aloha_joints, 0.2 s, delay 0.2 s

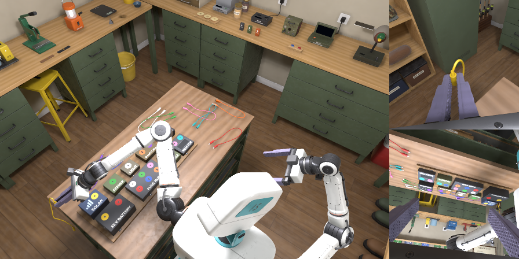R joints 85 20 -33 94 111 -97 -17, 382 21 381, -15 77 -61, -98 -19 0, 128. L joints 123 36 72 122 98 23 -35, -189 681 213, -67 46 -58, 57 82 0, 11. Torso joints 358. Base. Camera -257 -76 1325, 52 36 -77, 58 -82 1
[2.154, 0.623, 1.260, 2.124, 1.706, 0.394, -0.610, 0.09, 1.484, 0.343, -0.579, 1.647, 1.940, -1.685, -0.289, 1.00, 0.358, 0.000, 0.000, 0.000]

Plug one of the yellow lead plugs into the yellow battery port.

[1.758, 0.397, 1.444, 2.263, 1.201, 0.553, 0.255, 0.00, 1.484, 0.343, -0.578, 1.647, 1.941, -1.685, -0.290, 1.00, 0.358, 0.000, 0.000, 0.000]
